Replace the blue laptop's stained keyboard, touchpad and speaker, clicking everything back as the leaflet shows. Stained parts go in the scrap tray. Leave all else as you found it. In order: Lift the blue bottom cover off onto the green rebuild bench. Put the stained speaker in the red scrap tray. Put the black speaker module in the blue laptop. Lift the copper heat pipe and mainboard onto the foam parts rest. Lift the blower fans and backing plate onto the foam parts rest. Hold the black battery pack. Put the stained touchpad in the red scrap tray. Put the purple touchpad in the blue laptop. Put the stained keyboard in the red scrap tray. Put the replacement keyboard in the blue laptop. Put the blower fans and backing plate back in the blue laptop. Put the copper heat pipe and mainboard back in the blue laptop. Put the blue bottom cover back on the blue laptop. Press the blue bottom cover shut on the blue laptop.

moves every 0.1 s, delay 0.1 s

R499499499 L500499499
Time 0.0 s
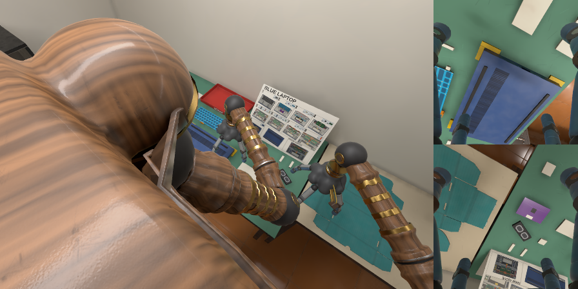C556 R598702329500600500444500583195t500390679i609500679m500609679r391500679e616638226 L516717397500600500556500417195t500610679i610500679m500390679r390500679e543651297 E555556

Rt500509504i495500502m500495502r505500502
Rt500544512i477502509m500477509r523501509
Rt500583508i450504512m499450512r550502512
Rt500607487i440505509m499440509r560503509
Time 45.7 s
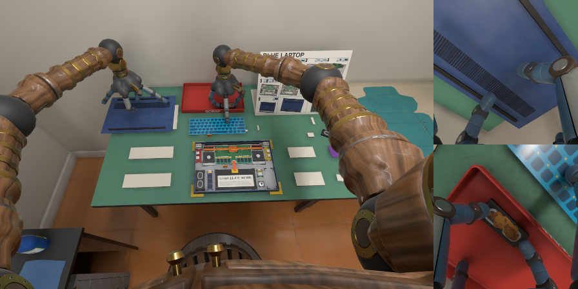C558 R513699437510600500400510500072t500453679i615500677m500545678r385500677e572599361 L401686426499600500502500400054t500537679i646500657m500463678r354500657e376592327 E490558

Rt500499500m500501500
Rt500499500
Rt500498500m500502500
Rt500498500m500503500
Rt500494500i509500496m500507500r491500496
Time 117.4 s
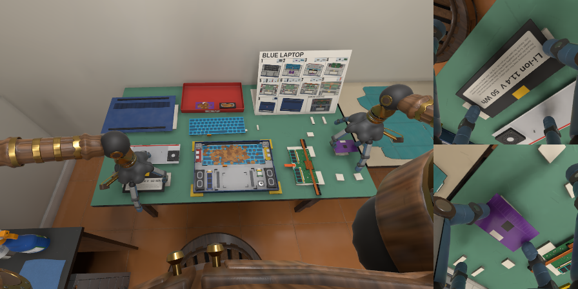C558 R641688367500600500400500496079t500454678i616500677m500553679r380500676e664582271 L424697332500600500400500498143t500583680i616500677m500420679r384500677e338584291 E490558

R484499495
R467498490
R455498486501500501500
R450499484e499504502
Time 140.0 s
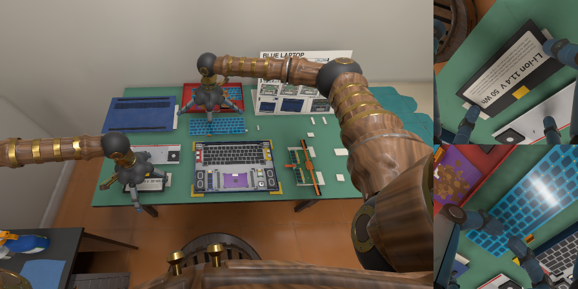C558 R491688404499600501502501400017t500481663i646500657m500518662r355500658e586596359 L424697331500600500400500498143t500583680i616500677m500420679r384500677e339584290 E490558

R500505461e511508494
R501504473e506506496
R501502486499500500500e501503499
hold
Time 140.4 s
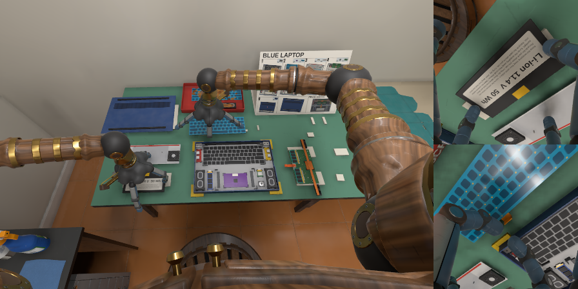C558 R491690389498600501503501400017t500481663i646500657m500518662r355500658e589598358 L424697332500600500400500498143t500583680i616500677m500420679r384500677e339584290 E490558

hold
hold
hold
hold
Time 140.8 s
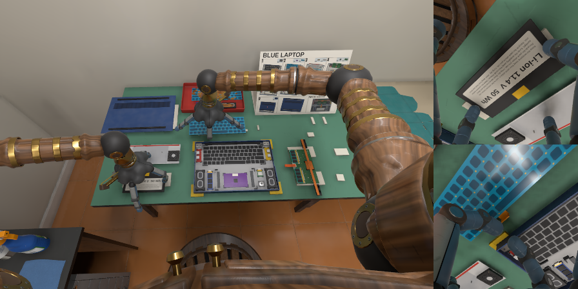C558 R491690389498600500503500400017t500481663i646500657m500518662r355500658e589597358 L424697332500600500400500498143t500583680i616500677m500420679r384500677e339583290 E490558

R500500500
hold
hold
hold
R501513499
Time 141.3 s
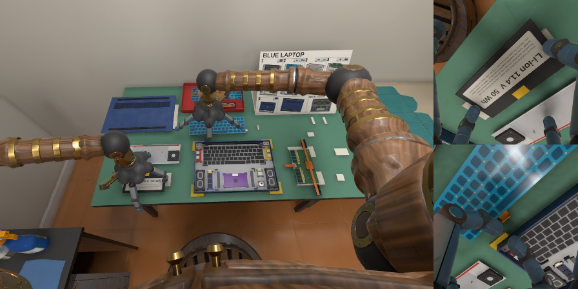C558 R491690389498600500503500400017t500481663i646500657m500518662r355500658e589597358 L424697332500600500400500498143t500583680i616500677m500420679r384500677e339583290 E490558

R501525499
R500524499
R500516499
R501512498
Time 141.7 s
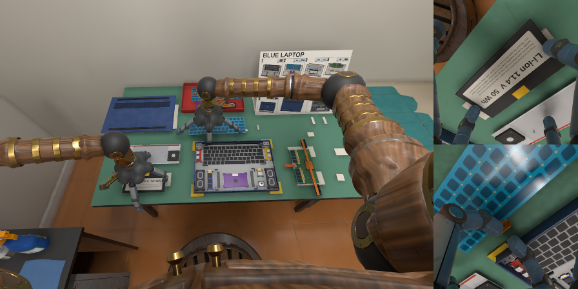C558 R491700389499600500503500400017t500481663i646500657m500518662r355500658e587603356 L424697331500600500400500498143t500583680i616500677m500420679r384500677e339583290 E490558

R501509499
hold
R501505500m500503502
Rm500503503
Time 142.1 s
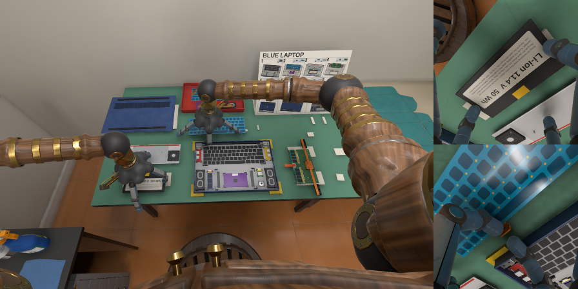C558 R490701390498600499503499400016t500481663i646500657m500516660r355500659e587604357 L424697332500600501400500498143t500583680i616500677m500420679r384500677e339584290 E490558

Rm500504504
Rt500503500m500501503
Rt500505500m500498502
Rt500505500
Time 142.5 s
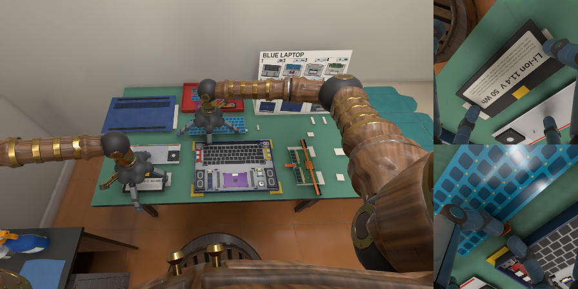C558 R490701390498600498503498400014t500483663i646500657m500517661r355500659e587604357 L424697332500600500400500498143t500583680i616500677m500420679r384500677e339584290 E490558

Rt500505500m500497502
Rt500505500m500497501
Rt500505500m500497501
Rt500505500m500496501
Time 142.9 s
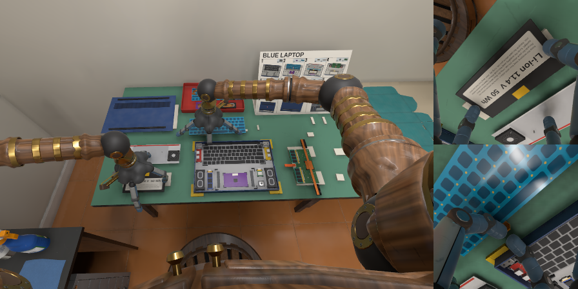C558 R490701389498600498503498400004t500490663i646500657m500514662r355500659e587604357 L424697332500600500400500498143t500583680i616500677m500420679r384500677e339584291 E490558

Rt500504500
Rt500499500m499496501
Rm499495500
hold
